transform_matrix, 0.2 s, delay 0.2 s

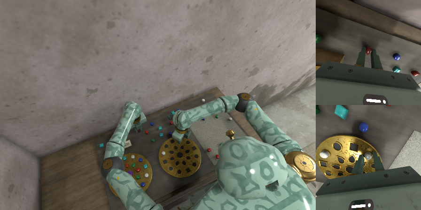R 482 -1 41, 0 1 -100, 50 -86 -1, 27. L 647 192 31, 0 0 -100, 9 -100 0, 17. Base. Camera 130 231 928, 57 -19 -80, -40 -91 -6
right matrix: 0.863 0.504 -0.005 0.482 0.505 -0.863 0.008 -0.001 0.000 -0.009 -1.000 0.041; gripper: 0.027
left matrix: 0.996 0.086 0.002 0.647 0.086 -0.996 0.002 0.192 0.002 -0.001 -1.000 0.031; gripper: 0.017
base: 0.000 0.000 0.000

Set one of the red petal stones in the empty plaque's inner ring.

right matrix: 0.863 0.505 0.002 0.482 0.504 -0.863 0.011 -0.022 0.008 -0.008 -1.000 0.063; gripper: 0.031
left matrix: 0.999 -0.046 0.002 0.632 -0.046 -0.999 0.001 0.186 0.002 -0.001 -1.000 0.054; gripper: 0.000
